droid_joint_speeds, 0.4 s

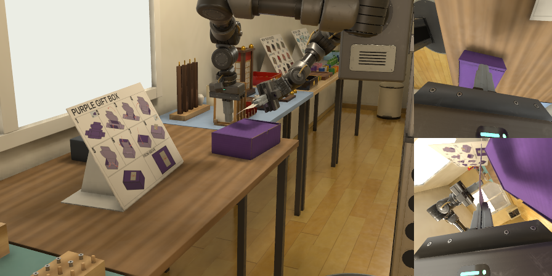R joints 58 54 -109 106 15 28 -18, 442 -125 163, 16 98 -10, -34 -4 -94, 0. L joints 98 11 -118 100 -55 5 78, 491 59 147, -2 -14 -99, 98 -19 1, 0. Torso joints 771. Base. Camera -28 1624 546, 34 -90 -27, -93 -36 0

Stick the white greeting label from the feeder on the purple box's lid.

[-0.04, -0.06, -0.08, -0.09, 0.09, 0.04, -0.03, 1.00, 0.00, -0.01, 0.00, -0.01, 0.00, 0.01, 0.01, 1.00, -0.002, 0.000, 0.000, 0.000]
